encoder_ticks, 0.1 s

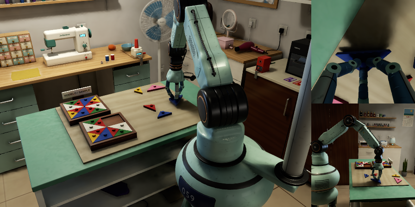R joints 123 49 92 7 42 -122, -323 -465 45, 0 0 -100, 99 -12 0, 11, tips 0 -13 147, 13 7 147, -11 7 147. Torso joints 301. Base. Camera 592 374 672, -60 -65 -48, -73 69 -1
3451,2601,3096,2132,2531,659,11,0,-13,147,13,7,147,-11,7,147,301,0,0,2048

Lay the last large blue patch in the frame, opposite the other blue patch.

3437,2562,3102,2128,2570,673,0,0,-7,144,5,3,144,-8,4,144,301,0,0,2048
